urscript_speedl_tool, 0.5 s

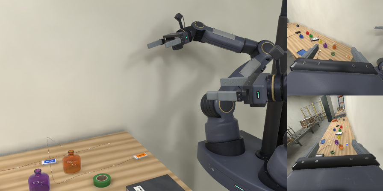R 64 213 1313, -79 19 -59, -56 17 81, 110. L 195 238 785, -86 16 47, 48 -4 88, 110. Base. Camera 654, 0 31 95, 100 0 0

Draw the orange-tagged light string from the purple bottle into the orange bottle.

speedl(in_tool([-0.035, 0.023, 0.069, 0.02, -0.20, -0.24]), a=5) # right
rq_move(93) # right
speedl(in_tool([0.000, 0.001, -0.001, 0.00, 0.00, 0.00]), a=5) # left
rq_move(0) # left
set_base([0.000, 0.000, 0.000])
